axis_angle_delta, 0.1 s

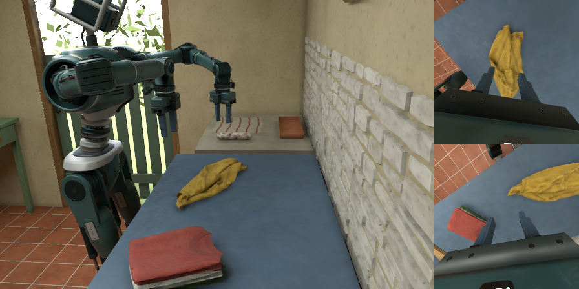R 341 -168 1104, 2 -1 -100, 25 97 -1, 51. L 471 203 1045, -1 0 -100, 81 -59 0, 50. Base. Camera 688 -1304 1449, -15 93 -32, 99 15 -4

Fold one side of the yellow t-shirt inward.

right position: 0.1 3.2 -2.3; rotation: 0.20 0.23 -0.95 3.7
left position: 1.5 4.3 0.7; rotation: 0.06 -0.02 1.00 8.0
